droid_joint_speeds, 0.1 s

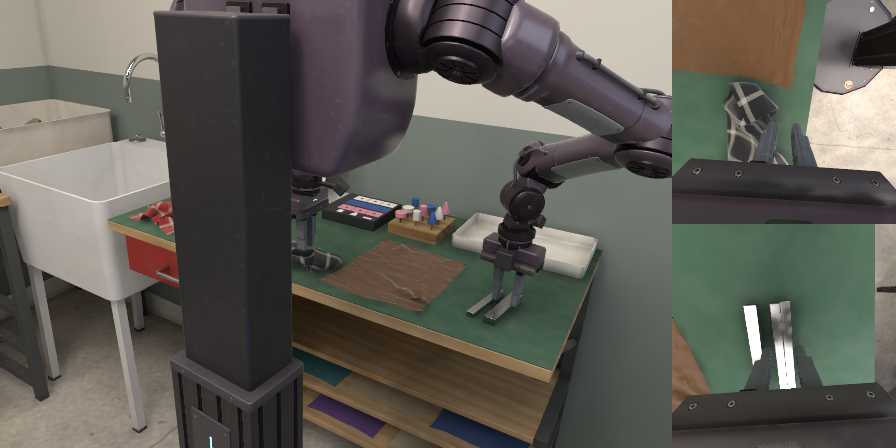R joints 55 45 -87 90 -66 -23 134, 429 -214 856, 0 1 -100, -9 -100 -1, 29. L joints 64 57 -104 120 -65 -30 61, 305 205 901, 1 0 -100, -100 -5 -1, 18. Torso joints 875. Base. Camera -565 -488 1404, 76 53 -38, 58 -81 2

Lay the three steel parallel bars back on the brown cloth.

[-0.01, -0.23, 0.05, -0.05, -0.11, -0.09, 0.26, 0.80, 0.00, 0.00, 0.00, 0.00, 0.00, 0.00, -0.01, 0.84, 0.000, 0.000, 0.000, 0.00]
